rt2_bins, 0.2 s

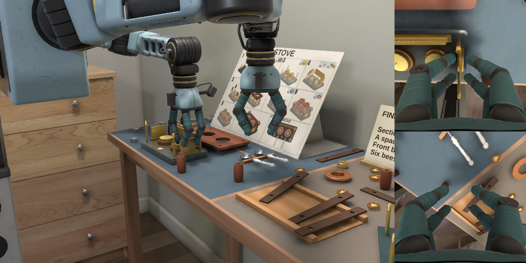R 433 -260 944, 0 0 -100, 73 -68 0, 33, tips 19 -25 131, 19 25 131, -19 24 131, -19 -24 131. L 368 -52 879, 0 0 -100, 1 -100 0, 13, tips 19 15 131, 19 -15 131, -19 -14 131, -19 14 131. Base. Camera -125 -928 1179, 49 83 -27, 85 -52 -3

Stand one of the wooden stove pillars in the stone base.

0 128 128 128 128 128 128 179 128 128 128 128 128 128 128 128 128 128 128 128 129 134 144 128 128 122 204 128 133 128 128 124 128 128 124 128 128 132 128 128 128 128
